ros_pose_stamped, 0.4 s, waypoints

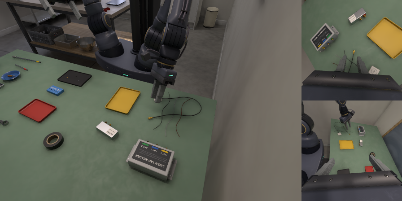R 355 -47 316, 17 71 -68, 94 9 33, 110. L 372 377 98, 46 -1 -89, -56 -78 -28, 32. Camera 764 594 528, -60 -37 -71, -53 85 1
right_pose: {position: {x: 0.3547, y: -0.0469, z: 0.3165}, orientation: {x: -0.570, y: -0.718, z: -0.363, w: 0.167}}
right_gripper: {position: 0.1100}
left_pose: {position: {x: 0.3716, y: 0.3768, z: 0.0981}, orientation: {x: -0.916, y: 0.325, z: -0.225, w: 0.073}}
left_gripper: {position: 0.0324}

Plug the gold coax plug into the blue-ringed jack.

right_pose: {position: {x: 0.3553, y: -0.0468, z: 0.3164}, orientation: {x: -0.570, y: -0.718, z: -0.363, w: 0.167}}
left_pose: {position: {x: 0.3858, y: 0.3751, z: 0.0673}, orientation: {x: -0.911, y: 0.357, z: -0.194, w: 0.074}}
